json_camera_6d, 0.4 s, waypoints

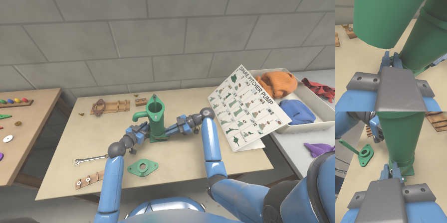R 2 111 732, -87 42 26, -19 -76 62, 12. L -115 76 761, 47 -42 78, 87 38 -32, 12. Base. Camera 716, 0 -63 -78
{"right": {"position": [0.002, 0.111, 0.732], "rotation": [-0.461, -0.493, -0.738, -0.186, -0.759, 0.623], "gripper": 0.012}, "left": {"position": [-0.115, 0.076, 0.761], "rotation": [0.164, -0.825, -0.541, 0.870, 0.379, -0.315], "gripper": 0.012}, "base": [0.000, 0.000, 0.000]}

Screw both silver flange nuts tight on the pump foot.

{"right": {"position": [0.001, 0.112, 0.733], "rotation": [-0.454, -0.659, -0.599, 0.275, -0.743, 0.610], "gripper": 0.009}, "left": {"position": [-0.115, 0.075, 0.763], "rotation": [0.286, -0.743, -0.606, 0.557, 0.643, -0.526], "gripper": 0.009}, "base": [0.000, 0.000, 0.000]}
